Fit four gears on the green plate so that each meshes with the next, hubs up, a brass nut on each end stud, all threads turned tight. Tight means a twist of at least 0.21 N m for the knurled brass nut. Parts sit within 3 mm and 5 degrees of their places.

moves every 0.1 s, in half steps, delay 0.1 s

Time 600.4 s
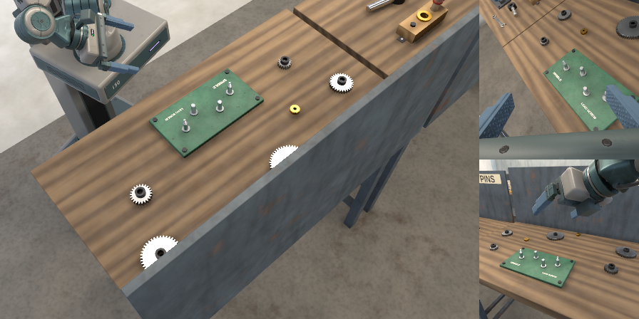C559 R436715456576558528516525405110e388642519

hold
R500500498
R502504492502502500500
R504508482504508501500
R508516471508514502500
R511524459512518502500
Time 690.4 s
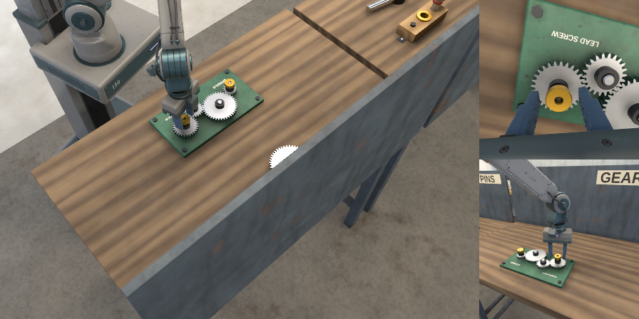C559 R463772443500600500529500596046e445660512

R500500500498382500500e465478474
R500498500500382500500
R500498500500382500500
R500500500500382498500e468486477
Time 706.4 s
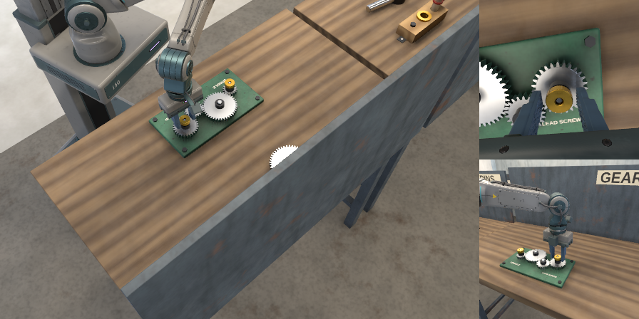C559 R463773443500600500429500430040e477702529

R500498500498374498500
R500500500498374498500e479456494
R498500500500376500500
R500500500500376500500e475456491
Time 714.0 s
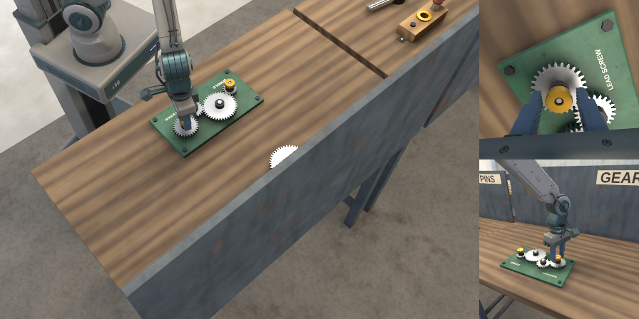C559 R463774443500600500451500587040e442659509

R500498500500424498500
R500500500
R500500500500496500500
hold
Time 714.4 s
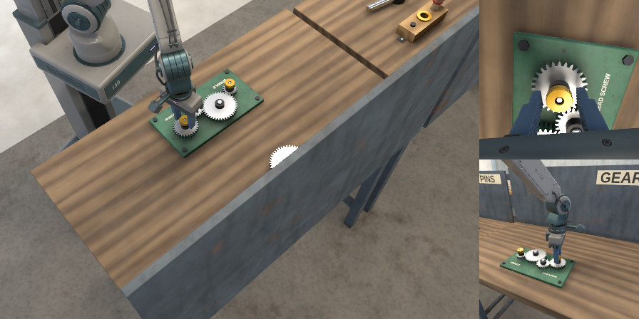C559 R463773443500600500418500557040e437656505

R500500500500502500460
hold
R500500500500512500500
R500500500500550500500
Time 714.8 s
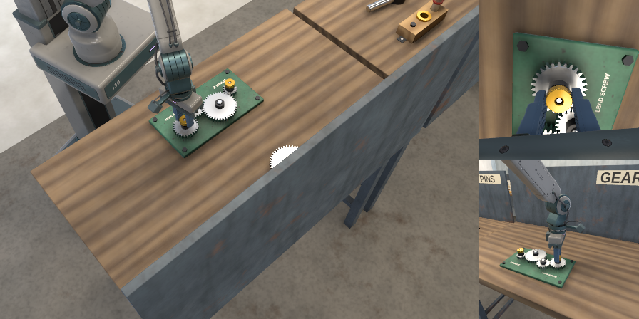C559 R463773443500600500419500558029e438657505

R500502500500590500500e528514522
R500502500500612502500
R500502500500616502500
R500502500500618502500e541526529
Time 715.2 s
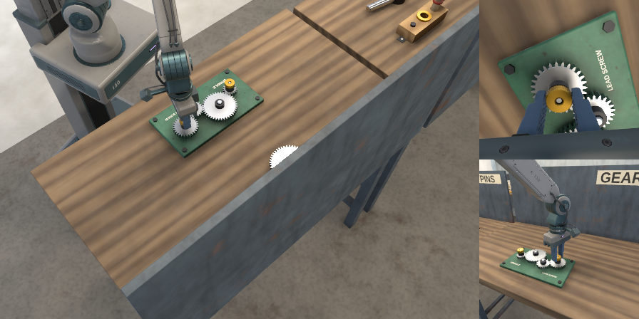C559 R463773443500600500479500598029e444660510

R500502500502618500500e544530532
R500502500502616500500
R498502500502616500500e545536528
R498502500502616502500
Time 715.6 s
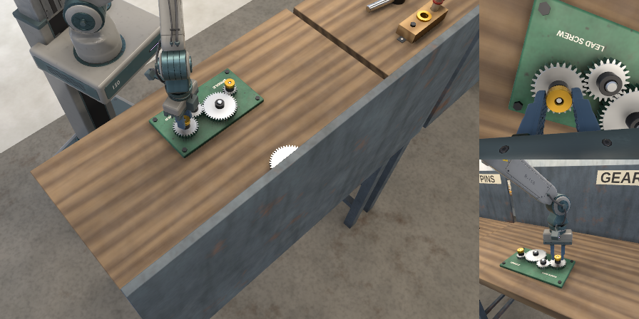C559 R463773443500600500550500587029e450664515

R498502500502616502500
R500502500500618502500e543544528
R500502500500618502500
R500502500500616502500e542550523
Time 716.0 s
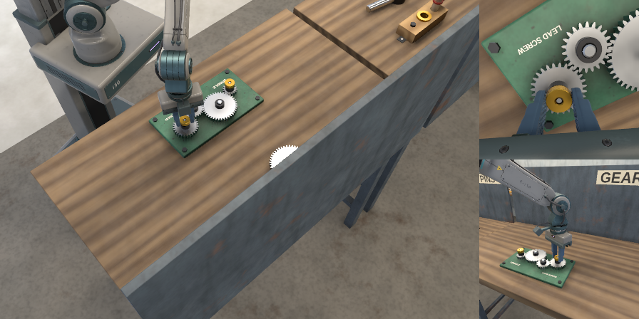C559 R463773443500600500599500511029e461674522

R498502500502616502500
R498502500502616502500e537552518
R498502500502616502500
R498502500500616502500e534552515
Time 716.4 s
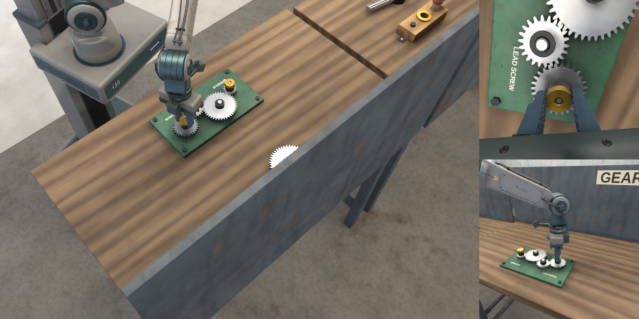C559 R463773443500600500582500442029e466681525

R500502500500614502500
R500502500502596502500
R500502500502574502500e517532506
R500502500502564500500
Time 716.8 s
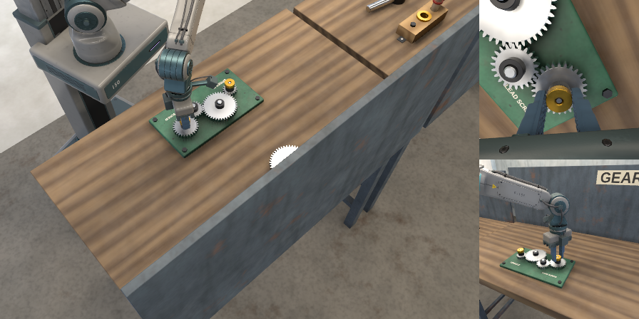C559 R463773443500600500517500401030e472691528

R498502500500562500500
R498502500500562500500e512526501
R498502500502558502500
R500502498502538502500
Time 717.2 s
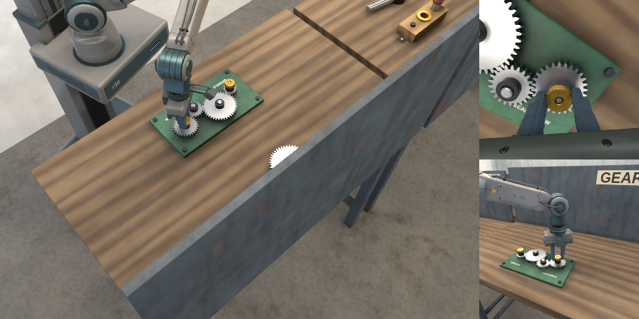C559 R463773443500600500474500403030e475696529

R500502498500516500500
hold
hold
R500502500500526500500
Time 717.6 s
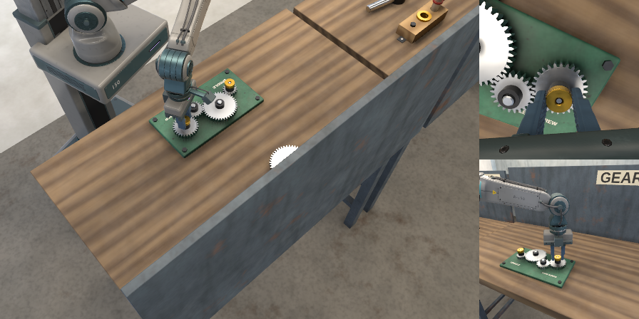C559 R463773443500600500468500405029e475697529

R500502500500550500500e510522502
R500502500500562500500
R498500500500562502500
R498500500502562500500
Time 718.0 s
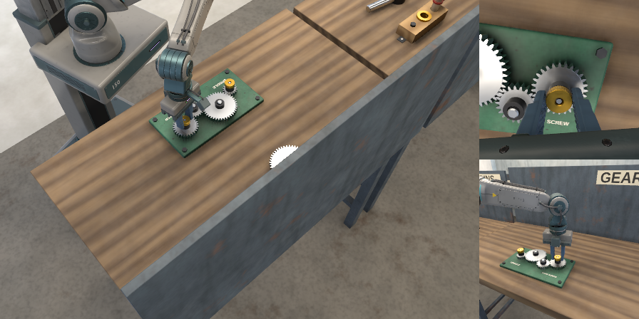C559 R463774443500600500439500421029e476700529

R500500498502558500500e509522498
R500500498500540500500
hold
hold
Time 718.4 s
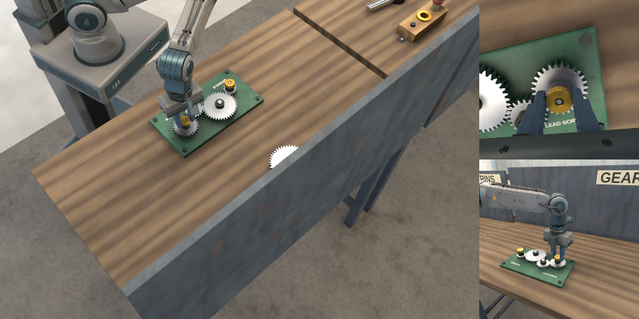C559 R463774443500600500416500445030e478704530

hold
R498500500500502500516
hold
hold
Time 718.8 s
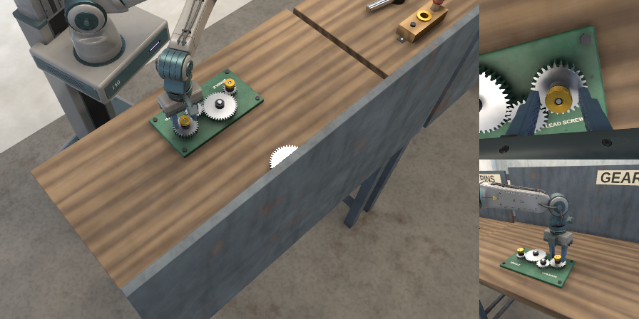C559 R462774443500600500416500446045e478704529

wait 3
R500494500
R500486500
R500470500500500500508
R500452500
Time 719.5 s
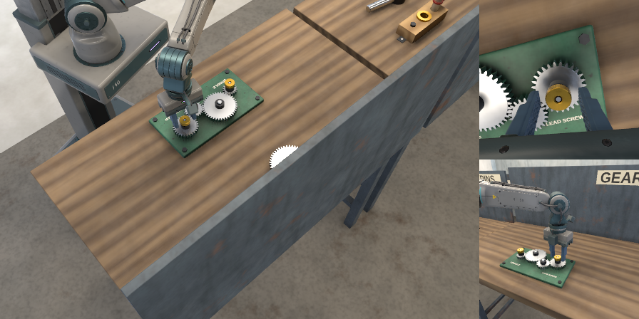C559 R463772443500600500416500446048e478703530

R500434500502498500508e489472506
R500420500e485468503
R500418500500500500509e483466503
R498426500e483466503
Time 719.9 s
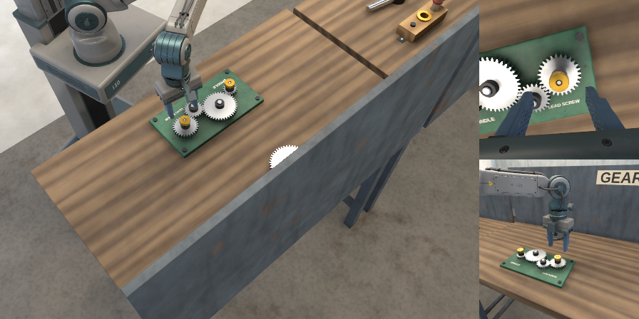C559 R463755443500600500416500445071e474696531

R498444500e488476499
R500464498
R500480500
hold
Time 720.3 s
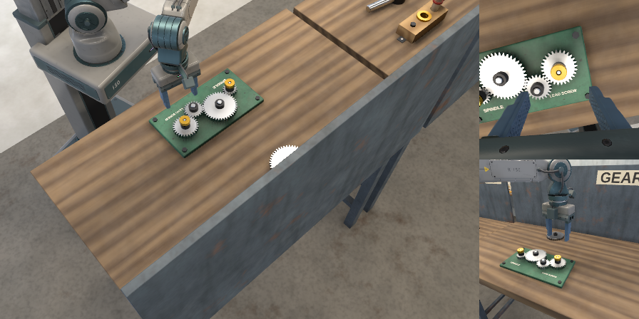C559 R463747443500600500416500445071e472692531

R500498500
hold
hold
hold
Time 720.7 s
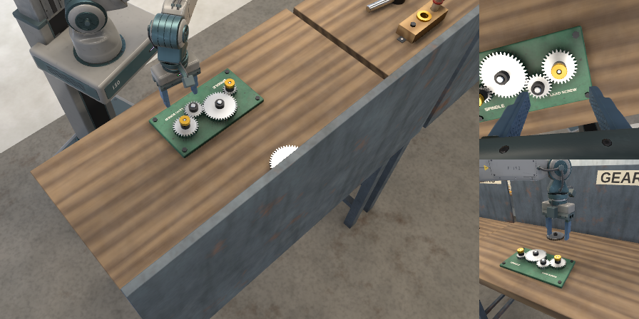C559 R463746443500600500416500445071e472692531

hold
hold
hold
hold
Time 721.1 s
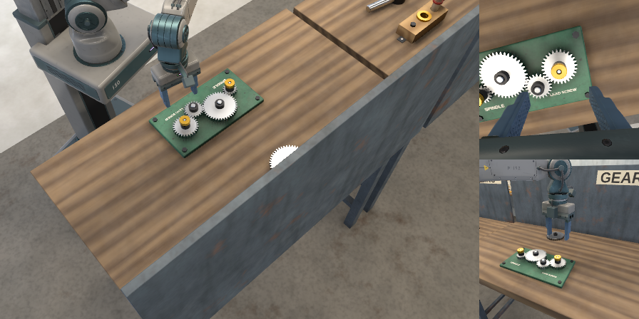C559 R463746443500600500416500445071e472692531

hold
hold
hold
hold
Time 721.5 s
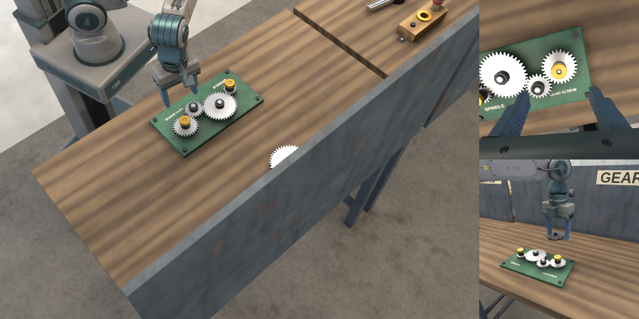C559 R463746443500600500416500445071e472692531

done
